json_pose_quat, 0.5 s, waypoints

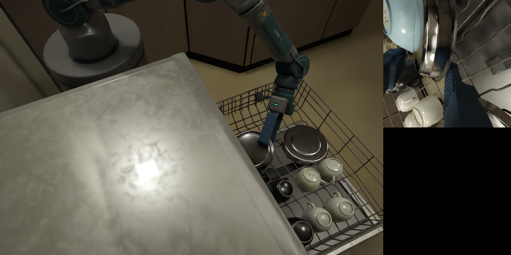R 513 431 371, 50 -50 -71, -33 64 -69, 58. Camera 858 65 1142, -54 16 -83, 38 92 -7
{"arm": {"position": [0.513, 0.431, 0.371], "rotation": [0.184, -0.256, 0.888, -0.335], "gripper": 0.058}}

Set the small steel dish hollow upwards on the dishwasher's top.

{"arm": {"position": [0.510, 0.416, 0.382], "rotation": [0.156, -0.296, 0.865, -0.375]}}
